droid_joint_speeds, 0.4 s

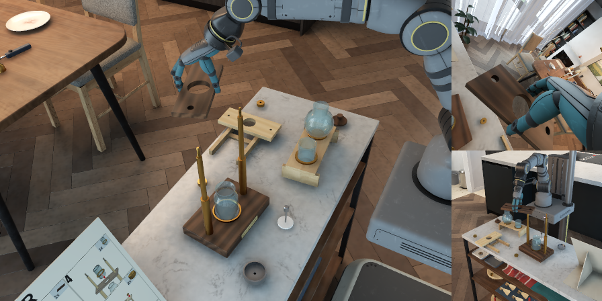R joints -26 25 -8 67 5 51 -4, 579 202 326, 0 -1 -100, 94 35 -1, 66, tips 12 -2 105, 18 77 106, 3 78 105. Torso joints 527. Base. Camera 118 792 843, 41 -60 -69, -85 -52 -5

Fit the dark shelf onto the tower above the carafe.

[-0.81, -0.26, -0.22, 0.47, -0.84, 0.17, 1.53, 0.36, 0.000, 0.000, 0.000, 0.000, 0.000, 0.000, 0.000, 0.000, 0.000, 0.000, 0.000, 0.000, 0.000]
